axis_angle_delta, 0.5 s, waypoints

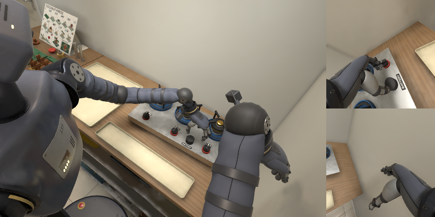R 610 -58 431, 0 0 -100, 100 0 0, 96, tips 15 -12 123, 21 106 124, 4 106 125, -13 107 122, -28 104 102. L 586 273 129, -1 0 -100, -88 48 0, 62, tips 15 -6 125, 24 -83 125, 7 -83 125, -10 -40 66, -21 -39 59. Base. Camera 323 -285 871, 10 70 -71, 99 -6 9

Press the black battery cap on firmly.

right position: -0.3 -0.1 0.2; rotation: 0.26 -0.96 0.03 0.2
left position: -7.4 -0.8 9.6; rotation: 0.00 -0.03 1.00 14.8; gripper: 6.0; thumb: 0.0 -0.2 0.0; index: 0.0 -0.1 0.0; middle: 0.0 -0.1 0.0; ring: 0.0 0.0 0.0; little: 0.0 0.0 0.0
base: 0.0 0.0 0.0
